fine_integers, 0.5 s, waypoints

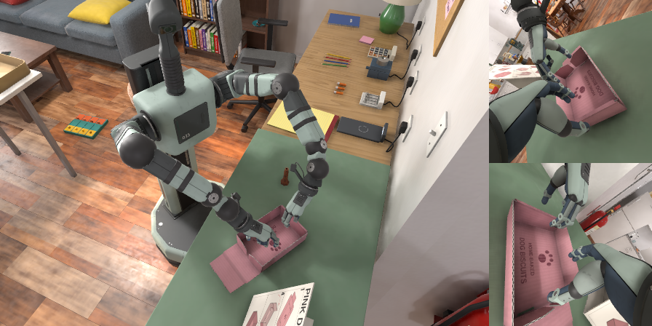R 577 -74 78, 3 2 -100, 81 58 4, 75, tips 12 -2 104, 19 84 105, 6 86 106, -8 34 55. L 583 65 78, 0 -1 -100, -17 99 -1, 51, tips 13 -7 104, 20 -71 105, 6 -71 105, -8 -33 54. Base. Camera 910 -441 1043, -49 43 -76, 67 74 0
57706,-7366,7821,14303,27734,537,7452,1233,-245,10447,1948,8369,10533,561,8564,10620,-818,3406,5530,58251,6531,7831,2686,-31280,82,5121,1272,-742,10437,2000,-7108,10505,554,-7138,10521,-825,-3347,5389,0,0,0

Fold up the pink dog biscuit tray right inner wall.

58234,-15544,9586,12807,26456,4979,4566,1268,1145,10452,1945,6739,10534,556,6815,10541,-821,3376,5566,58047,3845,7774,8126,-30381,58,8060,1257,1102,10346,2004,-8865,10415,558,-9010,10522,-812,-3409,5558,-7,-1,-1
